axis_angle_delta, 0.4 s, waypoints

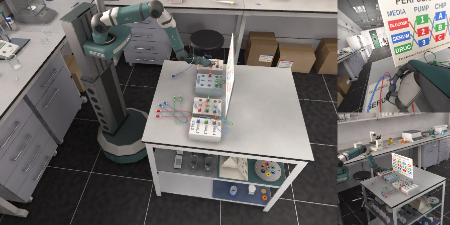R 681 318 107, 35 75 -56, 92 -38 6, 2, tips 18 34 107, 19 56 108, 7 45 62. Base. Camera 1009 -1028 1173, -30 58 -76, 91 41 -5

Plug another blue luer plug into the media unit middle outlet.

position: 0.0 -0.1 -0.3; rotation: 0.92 0.18 -0.35 0.6; gripper: 0.0; thumb: 0.2 1.8 -1.0; index: 0.3 -1.7 -1.0; middle: 0.0 0.0 0.0
base: 0.0 0.0 0.0
